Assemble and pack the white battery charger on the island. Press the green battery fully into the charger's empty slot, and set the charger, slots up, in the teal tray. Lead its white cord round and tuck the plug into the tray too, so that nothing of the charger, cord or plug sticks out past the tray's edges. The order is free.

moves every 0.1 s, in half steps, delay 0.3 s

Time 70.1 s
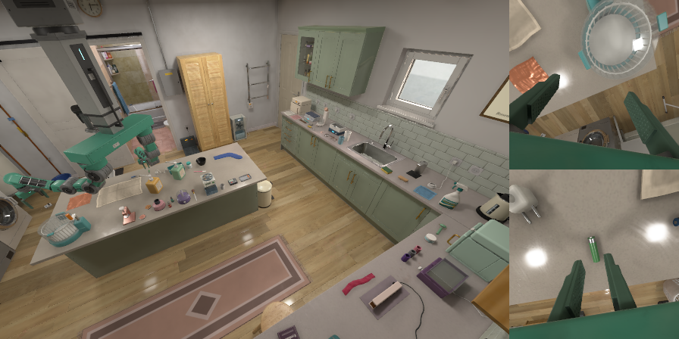C539 R169853690500600500412500453030e239776627 L070776495500600500475500403104e162733495

R500536500
R500528500
R500518500
R500506500
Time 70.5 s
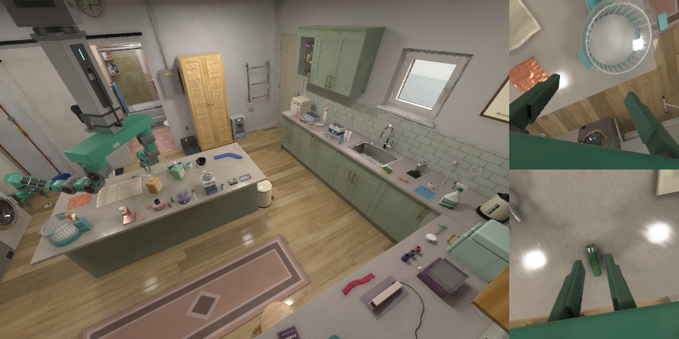C539 R169863690500600499412500453030e238776629 L070776495500600500475500403104e162733495

hold
R500500500500502500470
hold
hold
hold
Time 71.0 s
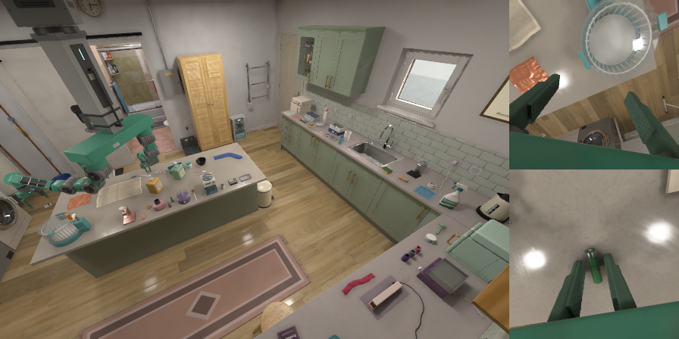C539 R169866690500600500412500453030e237776629 L070776495500600500475500403104e162733495

hold
hold
hold
hold
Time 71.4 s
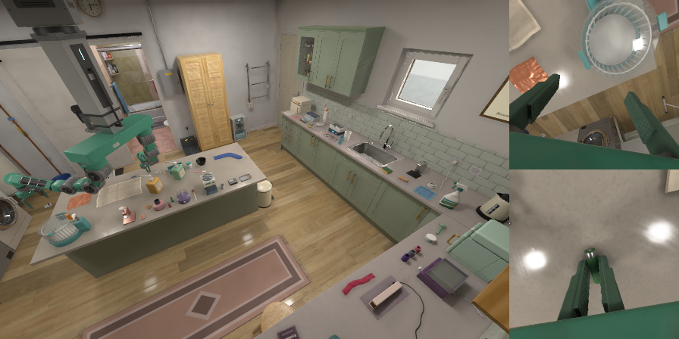C539 R169866690500600500411500454014e237776629 L070776495500600500475500403104e162733495

hold
hold
hold
hold
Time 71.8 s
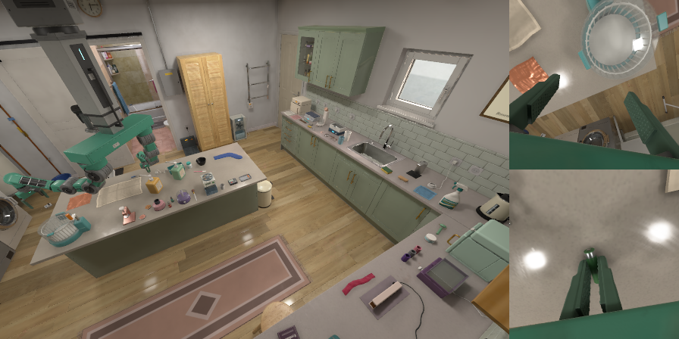C539 R169866690500600500411500454013e237776629 L070776495500600500475500403104e162733495

R500486500
R500470500
R503446500500498500500
R510432500500494500500
R526428501500486500500
R546434501499474498500
